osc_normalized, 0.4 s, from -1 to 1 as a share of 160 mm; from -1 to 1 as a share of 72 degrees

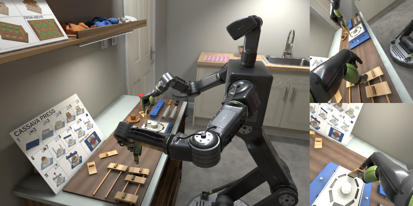R 515 -18 138, 4 22 -97, 100 -1 4, 0, tips 15 37 124, 16 55 126, 7 45 63, -10 42 56, -22 42 51. L 442 332 88, -4 -3 -100, -14 99 -3, 25, tips 15 -19 124, 15 -74 126, 6 -43 74, -10 -40 66, -21 -40 59. Base. Camera 161 1078 699, 25 -88 -40, -96 -27 0

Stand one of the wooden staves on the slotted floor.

[0.003, 0.001, -0.007, 0.000, 0.000, 0.000, 1.00, 0.000, 0.000, 0.000, 0.000, 0.000, 0.000, 0.000, 0.000, 0.000, 0.000, 0.000, 0.000, 0.000, 0.000, 0.000, -0.005, 0.073, -0.036, 0.027, -0.030, -0.022, 0.49, 0.000, 0.000, 0.000, 0.000, 0.000, 0.000, 0.000, 0.000, 0.000, 0.000, 0.000, 0.000, 0.000, 0.000, 0.000, 0.000, 0.000, 0.000]
